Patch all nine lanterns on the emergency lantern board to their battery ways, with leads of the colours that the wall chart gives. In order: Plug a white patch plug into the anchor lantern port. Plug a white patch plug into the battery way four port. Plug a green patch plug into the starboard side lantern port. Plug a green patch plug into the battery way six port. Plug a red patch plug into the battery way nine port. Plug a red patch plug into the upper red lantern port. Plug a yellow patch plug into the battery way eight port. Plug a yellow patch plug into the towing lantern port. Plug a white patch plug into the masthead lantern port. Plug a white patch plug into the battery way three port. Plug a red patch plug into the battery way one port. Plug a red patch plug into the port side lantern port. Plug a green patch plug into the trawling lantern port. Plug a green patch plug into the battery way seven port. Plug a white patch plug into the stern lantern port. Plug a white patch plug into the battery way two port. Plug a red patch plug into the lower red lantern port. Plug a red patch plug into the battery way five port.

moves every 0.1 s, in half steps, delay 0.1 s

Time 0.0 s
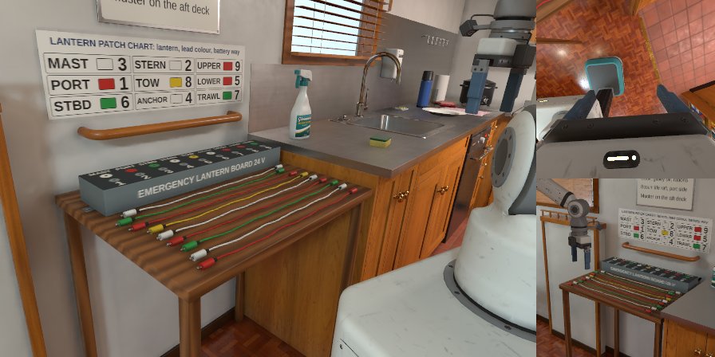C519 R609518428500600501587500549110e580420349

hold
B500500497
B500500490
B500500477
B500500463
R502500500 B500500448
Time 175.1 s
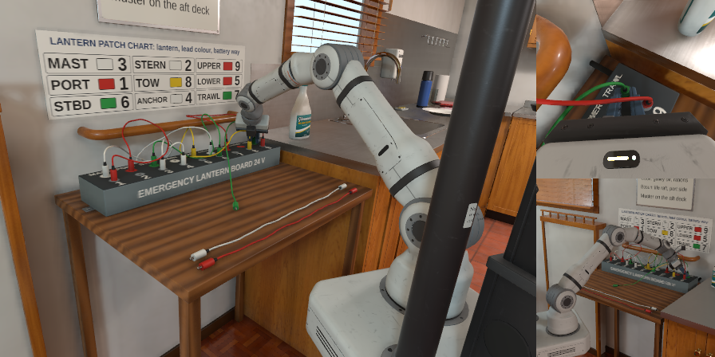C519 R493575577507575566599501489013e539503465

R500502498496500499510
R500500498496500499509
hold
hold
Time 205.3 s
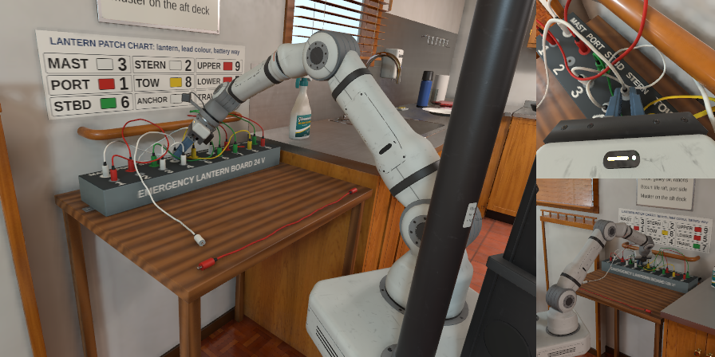C519 R436574511436576489483499598013e533497454

R500528500
hold
hold
R502514500
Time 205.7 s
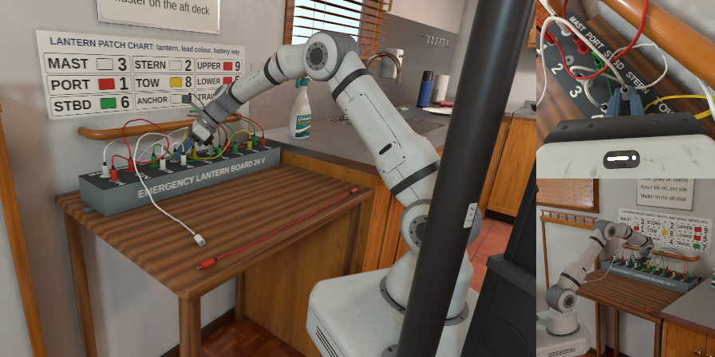C519 R436575511435576489483499598013e533497454

R502504500499500494510
R502500500499500496509
hold
hold
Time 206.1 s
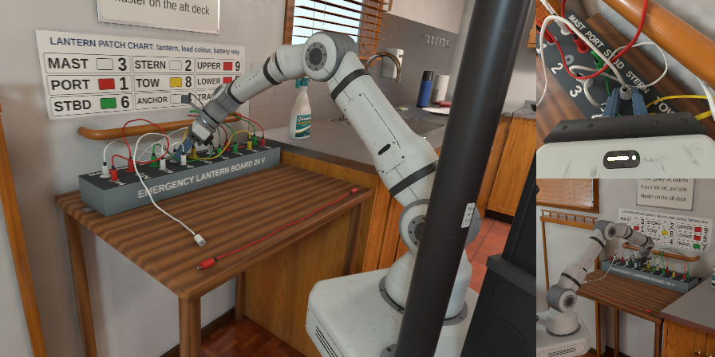C519 R436575511437577489483500599022e533497454

R502496500
R512480502
R529460503500502498500
R541444505494508489500
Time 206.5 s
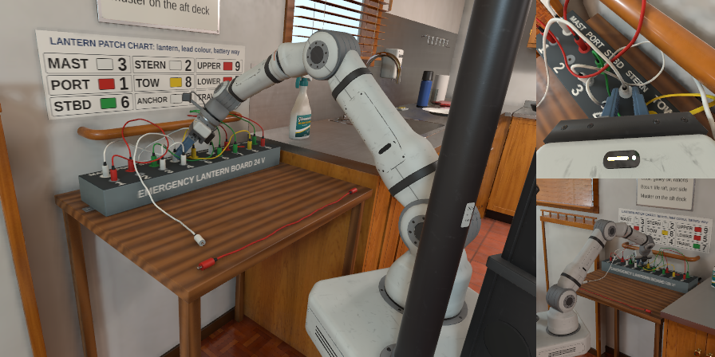C519 R437572511437577489483500599022e534496454

R546438507488514478500
R546436509485518472500
R548436508485520470500
R549434502485520470500
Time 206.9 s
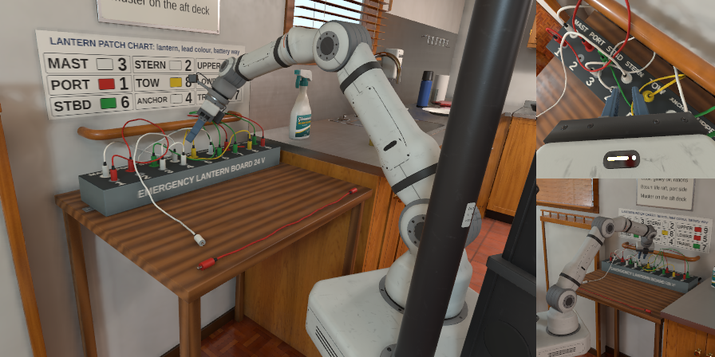C519 R447559513448585488494510599022e538492452

R548436494485520470500
R542444473485520472500
R535456452485520472500
R523470431485520470500
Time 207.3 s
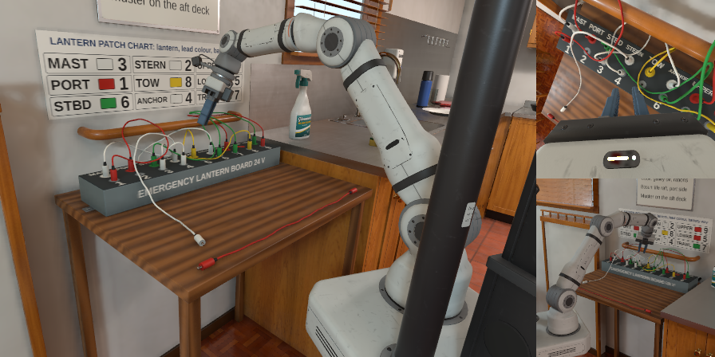C519 R456547509464592485512520597022e540490450

R514484423483520470500
R507496418483520470500
R505500418485520470500
R505502418485520470500
